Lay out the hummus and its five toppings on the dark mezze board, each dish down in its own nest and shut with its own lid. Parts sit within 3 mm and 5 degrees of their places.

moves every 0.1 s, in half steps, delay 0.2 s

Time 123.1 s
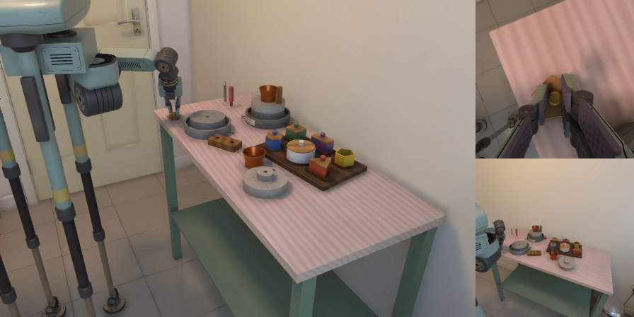C529 R440653628498590544600500506014e352603614

R514418490500504500500e511388489
R535408477500510500500e528388494
R557418462500516500500
R574438451500520500500
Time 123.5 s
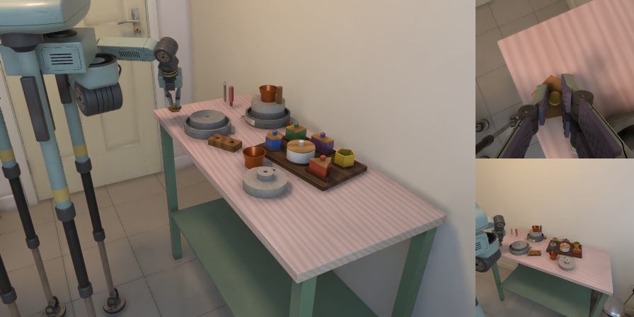C529 R442642627498590544600500504014e353590613

R586458443500522500500
R592478439500522500500
R596492434500522500500
R596500434498522499500
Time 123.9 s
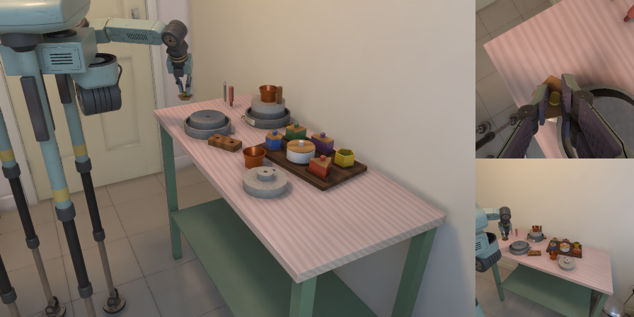C529 R453629619503590544600500493014e367578617

R598500435498524499500e612500521
R597500436501524498500e614506516
R595502436501522498500e609500505
R596500434500522500500e611494495
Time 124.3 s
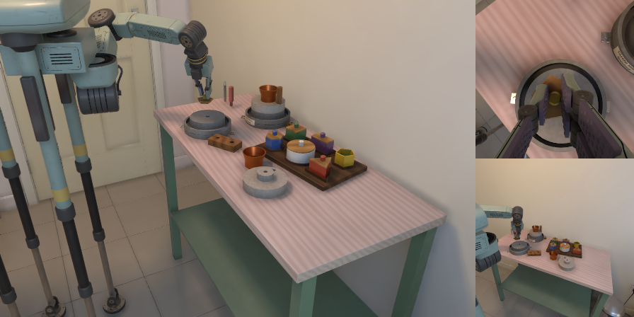C529 R476627604510590542597501475014e390574622

R593500435498522499500e603494488
R595500436499524497500e599496482
R595500436501524498500e597498477
R593500435501522498500
